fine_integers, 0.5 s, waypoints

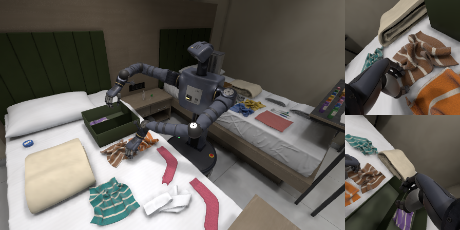R 502 -393 833, 9 1 -100, 100 5 9, 32, tips 15 23 125, 21 70 125, 4 70 125, -13 70 121, -27 72 110. L 580 -147 596, -1 0 -100, -98 18 1, 32, tips 15 -23 124, 21 -70 126, 4 -70 126, -13 -71 122, -28 -73 109. Base. Camera 1055 478 1437, -68 -47 -56, -60 79 7
50186,-39272,83301,21304,22303,1037,3168,1482,2347,12456,2088,7027,12513,441,7003,12535,-1260,7024,12150,-2744,7235,10963,57981,-14728,59624,20097,-24119,-95,3171,1511,-2348,12422,2103,-7015,12572,386,-7021,12576,-1280,-7079,12202,-2781,-7278,10935,0,0,0

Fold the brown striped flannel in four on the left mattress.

50190,-39273,83289,21352,22242,973,3071,1535,2418,12452,2085,7033,12511,444,7074,12514,-1279,6965,12135,-2766,7299,10979,58008,-14651,59092,19943,-24258,-86,2348,1510,-2747,12422,2095,-6405,12557,388,-6578,12528,-1280,-6529,12202,-2781,-6828,10935,11,2,-1
